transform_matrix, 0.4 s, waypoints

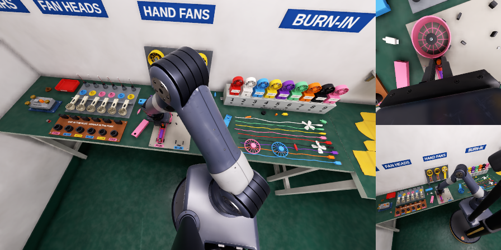R 395 355 50, 21 0 -98, 0 -100 0, 18. Base. Camera 7 163 743, 49 6 -87, 11 -99 0
matrix: 0.978 0.005 0.207 0.395 0.005 -1.000 -0.002 0.355 0.207 0.003 -0.978 0.050; gripper: 0.018
base: 0.000 0.000 0.000

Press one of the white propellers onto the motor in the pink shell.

matrix: 0.979 0.063 0.196 0.393 0.063 -0.998 0.007 0.290 0.196 0.005 -0.981 0.083; gripper: 0.028
